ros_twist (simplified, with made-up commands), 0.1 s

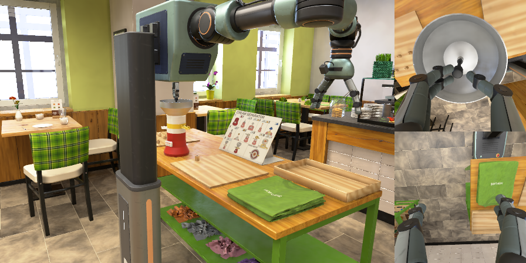R 392 -429 440, 0 0 -100, 0 100 0, 126, tips 0 -75 146, 12 74 147, -12 74 147. L 415 678 383, 3 5 -100, -36 -93 -6, 23, tips 0 20 144, 12 -20 146, -12 -19 146. Base. Camera -482 -1002 562, 52 83 -21, 85 -53 0

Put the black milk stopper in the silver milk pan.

right_twist: {linear: {x: 0.000, y: 0.000, z: 0.000}, angular: {x: 0.00, y: 0.00, z: 0.00}}
right_gripper: {position: 0.126}
right_thumb: {thumb_x: 0.000, thumb_y: 0.000, thumb_z: 0.000}
right_index: {index_x: 0.000, index_y: 0.000, index_z: 0.000}
right_middle: {middle_x: 0.000, middle_y: 0.000, middle_z: 0.000}
left_twist: {linear: {x: 0.025, y: -0.154, z: 0.048}, angular: {x: 0.00, y: 0.00, z: 0.00}}
left_gripper: {position: 0.036}
left_thumb: {thumb_x: 0.000, thumb_y: 0.000, thumb_z: 0.000}
left_index: {index_x: 0.000, index_y: 0.000, index_z: 0.000}
left_middle: {middle_x: 0.000, middle_y: 0.000, middle_z: 0.000}
cmd_vel: {linear: {x: 0.000, y: 0.000}, angular: {z: 0.00}}
